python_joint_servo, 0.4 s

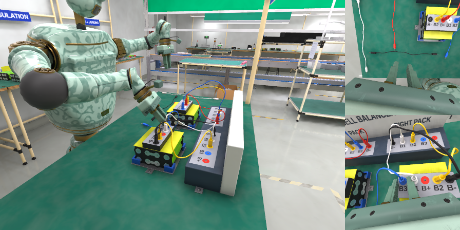R joints 94 37 -96 123 67 -93 112, 527 -103 118, 64 10 -76, 16 -99 0, 23. L joints 121 83 -87 132 146 -123 82, 369 344 250, 14 -3 -99, -20 -98 0, 23. Torso joints 267. Base. Camera 752 -695 431, -29 86 -41, 95 32 1
right.servo_j([1.641, 0.654, -1.683, 2.154, 1.175, -1.621, 1.955])
right.gripper.move(0.023)
left.servo_j([2.119, 1.455, -1.517, 2.310, 2.542, -2.149, 1.423])
left.gripper.move(0.023)
torso.move(0.267)
base.move(0.000, 0.000, 0.000)

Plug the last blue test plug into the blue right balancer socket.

right.servo_j([1.642, 0.655, -1.682, 2.155, 1.178, -1.622, 1.955])
right.gripper.move(0.028)
left.servo_j([2.118, 1.455, -1.517, 2.311, 2.541, -2.147, 1.422])
